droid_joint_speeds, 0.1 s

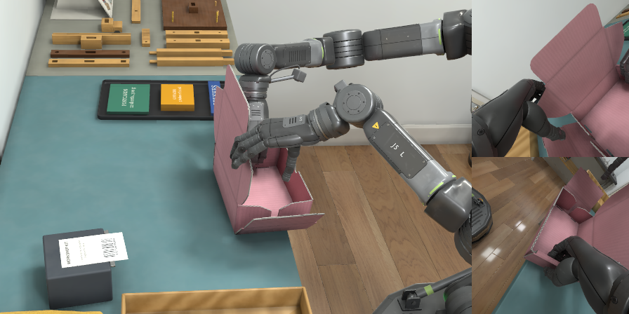R joints 79 22 -60 67 83 -84 -53, 597 -102 814, 5 -19 -98, 2 98 -19, 5, tips 16 39 122, 21 58 124, 4 60 125, -12 63 121, -28 60 109. L joints 83 41 -61 103 45 -70 44, 630 146 957, 30 -7 -95, -93 21 -31, 86, tips 15 4 125, 21 -97 125, 4 -97 125, -13 -97 122, -27 -98 106. Torso joints 193. Base. Camera 868 1265 1722, -14 -82 -55, -99 13 5

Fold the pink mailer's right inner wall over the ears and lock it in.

[-0.01, 0.02, 0.01, 0.03, 0.00, 0.00, 0.03, 1.00, 0.000, 0.000, 0.000, 0.000, 0.000, 0.000, 0.000, 0.000, 0.000, 0.000, 0.000, 0.000, 0.000, 0.000, 0.000, 0.16, -0.04, 0.07, -0.21, 0.19, -0.03, -0.20, 0.11, 0.000, 0.000, 0.000, 0.000, 0.000, 0.000, 0.000, 0.000, 0.000, 0.000, 0.000, 0.000, 0.000, 0.000, 0.000, 0.000, 0.000, 0.000, 0.00]
